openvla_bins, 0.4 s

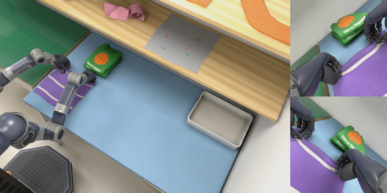R -369 -91 1677, -13 47 87, 41 -77 48, 1, tips 17 44 119, 21 61 123, 4 61 123, -12 63 121, -28 65 109. L -514 -177 1720, 2 55 83, -65 64 -41, 1, tips 16 -45 119, 20 -61 123, 4 -61 123, -13 -63 122, -27 -65 109. Base. Camera 2224, 6 -51 -86

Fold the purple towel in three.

127 131 127 128 128 128 0 128 132 127 128 123 127 128 124 128 128 125 128 128 125 128 126 131 128 128 128 128 0 128 124 126 128 131 127 128 132 128 128 131 128 128 131 128 128 128 128
